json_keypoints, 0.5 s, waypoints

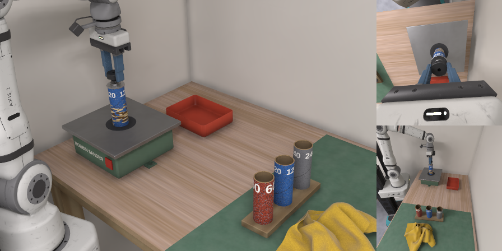R 443 -1 236, -1 0 -100, 32 95 0, 37. Camera -553 -755 773, 76 42 -50, 45 -89 -6
{"arm": {"points": [444.4, -0.8, 355.9, 434.2, -27.9, 236.0, 452.6, 26.0, 235.8]}}

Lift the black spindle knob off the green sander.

{"arm": {"points": [443.9, -0.9, 358.4, 437.7, -23.6, 238.4, 448.8, 21.9, 238.3]}}
